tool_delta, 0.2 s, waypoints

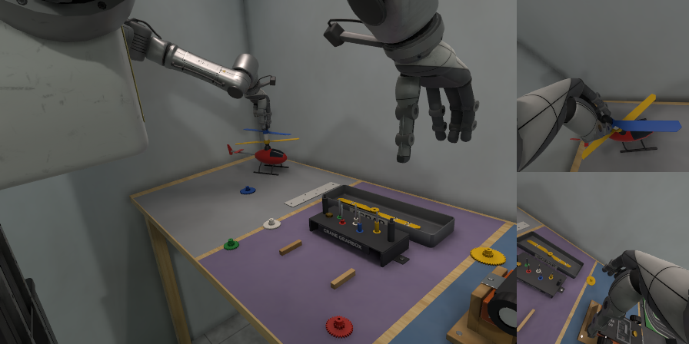R 226 150 464, 0 100 0, 83 0 56, 104, tips 9 -10 133, 25 112 135, 7 113 135, -11 113 131. L -6 248 1174, -1 100 -1, -25 -1 -97, 10, tips 16 -35 134, 26 -62 135, 6 -60 134, -11 -46 61. Base. Camera 424, -4 34 94, 99 12 0

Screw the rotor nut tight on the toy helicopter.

R500500500 L499501502500500553490t501486496i498509497m500505498r500500500 B500500500
